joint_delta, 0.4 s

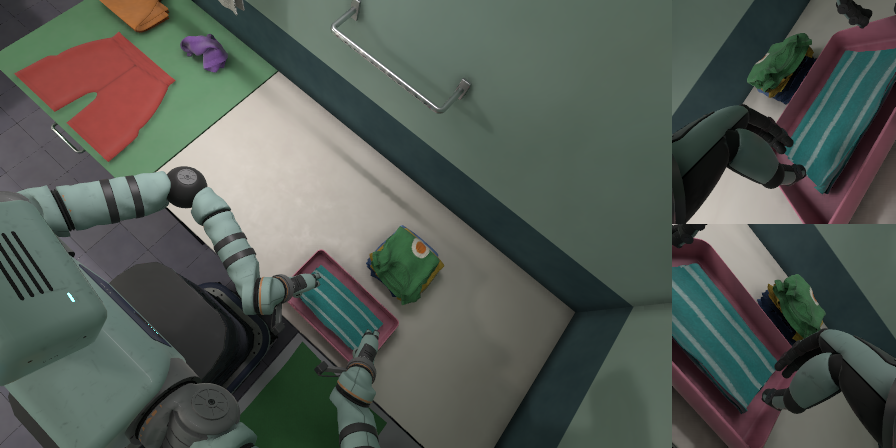R joints 44 111 -78 133 19 -29 97, 364 -397 87, 4 0 -100, 99 10 4, 25, tips 13 21 104, 17 57 105, 4 58 105. L joints 81 0 -81 92 62 -105 123, 373 -195 86, 4 -2 -100, -94 34 -5, 24, tips 13 -21 105, 17 -57 105, 4 -58 105. Torso joints 225. Base. Camera 266 -272 1037, 29 13 -95, 65 -75 10

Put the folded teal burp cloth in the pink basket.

R534526543501734495313500t500500500i500500500m500500500 L527511549497560483469501t500501500i500500501m500500500 B500500500
